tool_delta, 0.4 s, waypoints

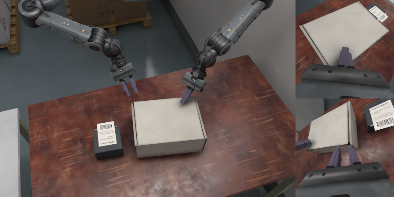R -74 938 721, 39 68 -61, -92 32 -23, 26. L 154 953 679, -44 71 -55, -78 0 62, 0. Base. Camera 1102, 0 81 59, 100 0 0

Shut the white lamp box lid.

R511565509513529556506 L488504511500501500500 B500500500
